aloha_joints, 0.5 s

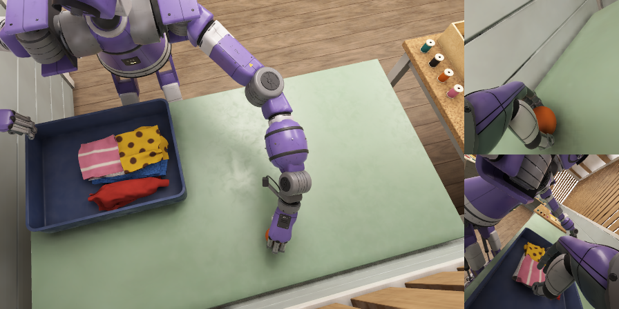R joints 122 118 -90 125 139 -84 -79, 234 -334 212, 2 21 -98, 9 97 21, 25, tips 15 26 124, 21 67 125, 4 67 125, -13 67 122. L joints 93 41 -70 46 101 -41 -42, 694 319 31, 13 -2 -99, -85 50 -13, 51, tips 15 -14 124, 21 -80 125, 4 -81 125, -13 -75 122. Torso joints 407. Base. Camera 778 153 1040, -36 10 -93, 25 97 1
[1.629, 0.719, -1.227, 0.808, 1.757, -0.711, -0.730, 0.53, 0.015, -0.014, 0.124, 0.021, -0.080, 0.125, 0.004, -0.081, 0.125, -0.013, -0.075, 0.122, 2.130, 2.067, -1.569, 2.181, 2.417, -1.463, -1.381, 0.27, 0.015, 0.026, 0.124, 0.021, 0.067, 0.125, 0.004, 0.067, 0.125, -0.013, 0.067, 0.122, 0.407, 0.000, 0.000, 0.000]

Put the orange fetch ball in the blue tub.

[1.702, 0.773, -1.305, 0.900, 1.758, -0.722, -0.640, 0.38, 0.016, -0.031, 0.122, 0.020, -0.070, 0.124, 0.004, -0.075, 0.124, -0.013, -0.074, 0.122, 2.130, 2.067, -1.568, 2.181, 2.418, -1.464, -1.380, 0.26, 0.015, 0.026, 0.124, 0.021, 0.067, 0.125, 0.004, 0.067, 0.125, -0.013, 0.068, 0.122, 0.407, 0.000, 0.000, 0.000]
